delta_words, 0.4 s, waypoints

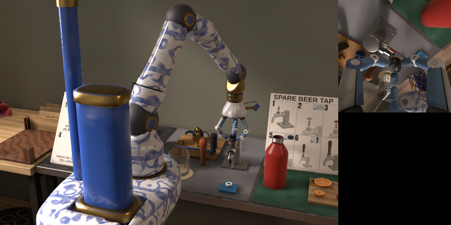R 236 639 1498, -1 100 0, -26 -1 -96, 33, tips 0 -25 133, 21 12 133, -21 12 133. Base. Camera 786, 0 34 94, 100 1 0

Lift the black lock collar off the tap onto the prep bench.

R right 0 cw 29 close 11t500506500i495497500m505498500 B500500500
